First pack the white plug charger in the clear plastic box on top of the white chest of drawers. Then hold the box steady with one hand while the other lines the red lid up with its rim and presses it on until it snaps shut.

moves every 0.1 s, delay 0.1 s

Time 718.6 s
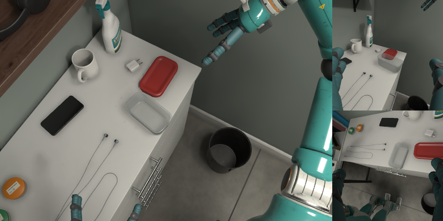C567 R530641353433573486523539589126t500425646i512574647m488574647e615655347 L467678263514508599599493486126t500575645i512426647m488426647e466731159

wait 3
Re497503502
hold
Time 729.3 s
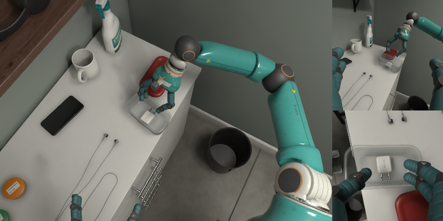C567 R492713347456584468425486565049t500466645i512532646m488533646e588688356 L468678263515508599599493486126t500575645i512426647m488426647e457701136

Le498465490
Le499466492
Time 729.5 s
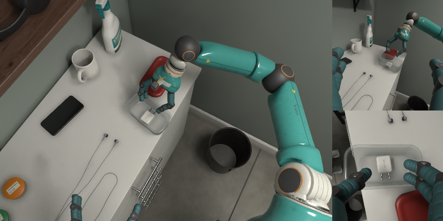C567 R492714347456584468425486565049t500466645i512532646m488533646e588688356 L468678263515508599599492486126t500575645i512426647m488426647e457693134

L500500500e500469495
Le500472496
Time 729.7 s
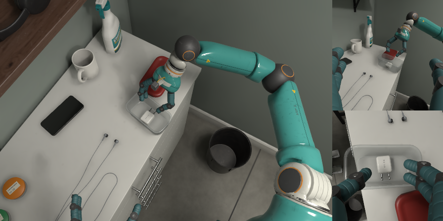C567 R492714347456584468425486565049t500466645i512532646m488533646e588688356 L468678263515508599599492486126t500575645i512426647m488426647e456686132

Le500476498
Le501479499
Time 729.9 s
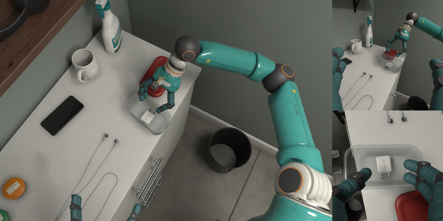C567 R492714347456584468425486565049t500466645i512532646m488533646e588688356 L468678263515508599599492486126t500575645i512426647m488426647e456680131

hold
Le501487500
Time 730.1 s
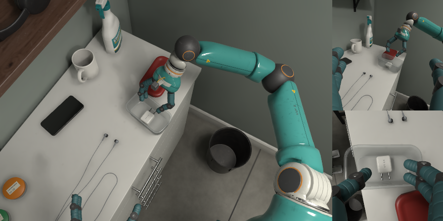C567 R492713347456584468425486565049t500466645i512532646m488533646e587688356 L468678263515508599599493486126t500575645i512426647m488426647e457675131

L499503500
L499499500500499501500
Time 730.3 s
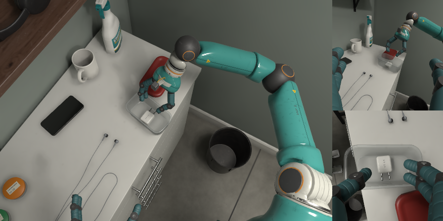C567 R492714347457584468425486565049t500466645i512532646m488533646e588688355 L468678263515508599599492486126t500575645i512426647m488426647e457673131

hold
Rt500495500i500506500m500505500 L501500501t500495500i500505500m500505500
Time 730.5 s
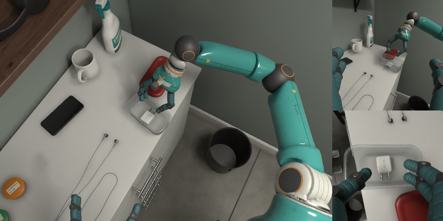C567 R492714347456584468425486565049t500466645i512532646m488533646e588688355 L467678263514508599599493487126t500575645i512426647m488426647e457671131

R500501502501500499500t500486500i500514500m500514500 L504504505499499500500t500488500i500512500m500512500e498482507
R500501504t500479500i500521500m500521500 L506505508499497500500t500493503i500505502m500505502
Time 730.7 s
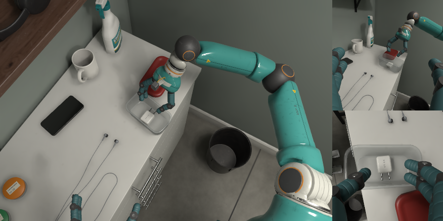C567 R492714347457584468425486565055t500464645i512535646m488535646e588688355 L468679263514508599599493487125t500572646i512430647m488430647e457670131

R500501505501499498500t500478500i500524500m500524500 L506505508499496500500t500499500i500501500m500501500
R500500505t500479500i500523500m500523500 L505506508499496501500t500500499i500503499m500503499
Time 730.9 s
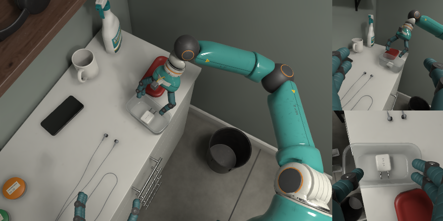C567 R492714348458585468425486564082t500450646i512549647m488549647e587688356 L469680265511508599599493489116t500567647i512433648m488433648e456663134

R500500505500499498500t500486500 L505508508499496501500t500500498i500502499m500502499
R501501508501499497500t500492500 L510512514498493500500t500498499i500503499m500503499e493482527
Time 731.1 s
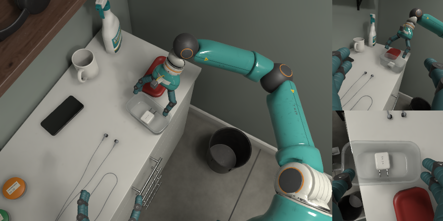C567 R492714349459586468424487564110t500437646i512564647m488564647e586687356 L470681267508509599599493492113t500567646i512436647m488436647e456658136

R502502515503499494500t500496500 L518519525497488500500t500498500i500501500m500501500
R503504521504498492500 L523526533495485501500t500489502i500509501m500509501
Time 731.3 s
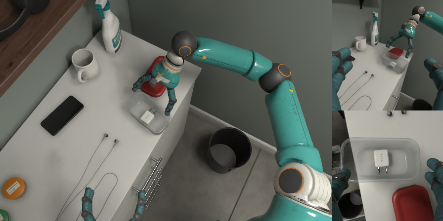C567 R492714351462587469423489563118t500432646i512567647m488567647e585687356 L473684271503510599600493498111t500566646i512437647m488437647e454655141

R502504524505498492500t500499500 L524529535494484501500t500499500i500501500m500501500
R502505525506498492500 L525530535495483501500t500493501i500506501m500506501
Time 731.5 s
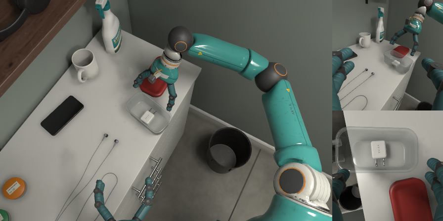C567 R493715356468590471422492561120t500431646i512568647m488568647e582686356 L478689278492514599599494509102t500560647i512441647m488441647e451650156

R503504525506498492500 L525529535495482501500t500503498i500497499m500497499
R503504525506497492500 L526528535495483500500t500502499
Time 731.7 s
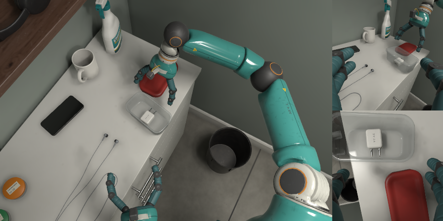C567 R494716362474593475420494560120t500431646i512568647m488568647e578685356 L483696285479517596597495522100t500559647i512442647m488442647e449650176

R503504525507497492500 L526527536496483499500
R503504524507498492500 L526528536496483499500
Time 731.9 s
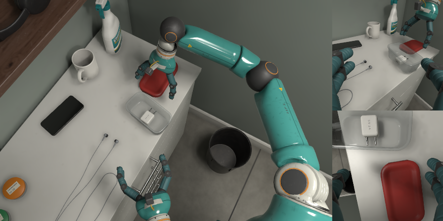C567 R495717367480595478418496558120t500431646i512568647m488568647e574684355 L488702293468521592594496534105t500562646i512439647m488439647e452652197

R503504524507498492500 L527528536496483499500t500501500
R503505524508498493500 L527527535496484499500
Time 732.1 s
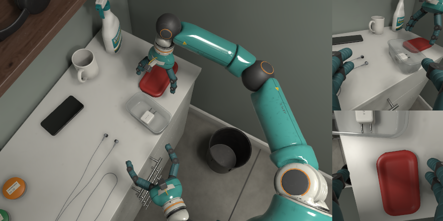C567 R495718373486597483418498556120t500431646i512568647m488568647e571683355 L493708301456524587589497546106t500562646i512439646m488439646e459658214

R503507524509498493500 L527528535495484498500e552518557
R503509522508498494500 L526527536496484498500e554517549
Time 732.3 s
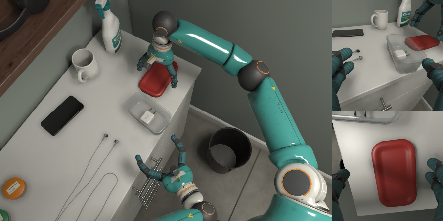C567 R496720378491599488417499555120t500431646i512568647m488568647e567681354 L498714308446527580583498556107t500563646i512439646m488439646e468664228

R502511519507498495500 L527526536496484498500e557520542
R501511514507499496500 L523525531496486498500e553516532
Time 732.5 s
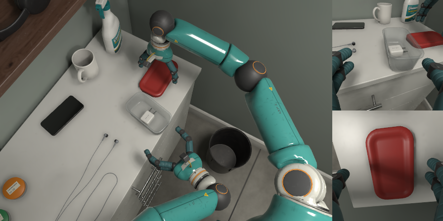C567 R497722383496600493416500554120t500431646i512568647m488568647e565681354 L503720316437530572575499566107t500563646i512439646m488439646e480667239

R500511507505499497500 L518519524498490498500e542513521
R500508502503499498500 L511512516499494499500
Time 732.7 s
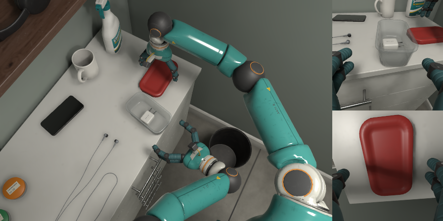C567 R497724385498600498415500553120t500431646i512568647m488568647e563681353 L508725322431533564568500573107t500563646i512439646m488439646e491671246

R500504501 L505505507499497499500
hold
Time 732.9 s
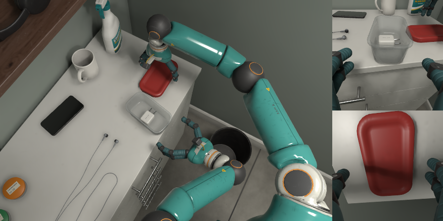C567 R497726386500600500415500552120t500431646i512568647m488568647e563681353 L510728325428534561565500576107t500563646i512439646m488439646e498674249

hold
R499509499t500504500i500497500m500497500 L492509508504501504500t500496500i500504500m500504500
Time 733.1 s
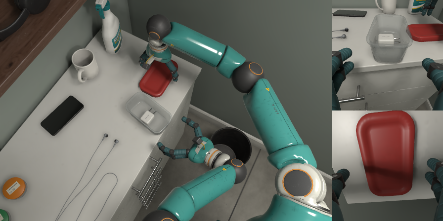C567 R497726386500600500415500552120t500431646i512568647m488568647e563681353 L510728325428534561565500576107t500563646i512439646m488439646e499674249

R499518499t500505500i500496500m500496500 L485518515507501508500t500494500i500506500m500506500
R499521500i500496500m500496500 L480518519506500507500
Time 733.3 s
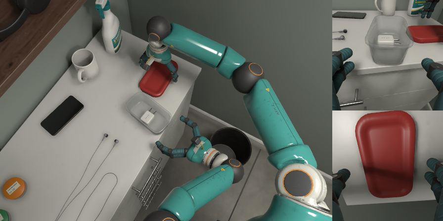C567 R497728386500600500415500552116t500433646i512566647m488566647e563682353 L508730327427529562565500576103t500561646i512441646m488441646e499675249

R500517501501500500500t500504501i500497501m500497501 L478512521503500504500i500504500m500504500
R500513500t500501500i500499500m500499500 L479507518t500498500
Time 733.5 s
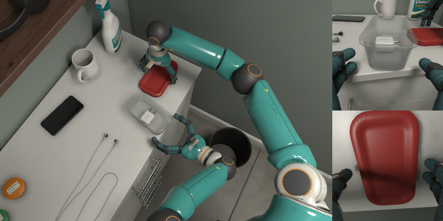C567 R497733386500600500415500552111t500436646i512563647m488563647e563684353 L503734331426524563565500576097t500558646i512444646m488444646e501680250

R500510500t500502501i500497501m500497501 L483503514501501500500t500498500
R500505500t500508502i500492501m500493501 L490501508t500499500i500503500m500503500
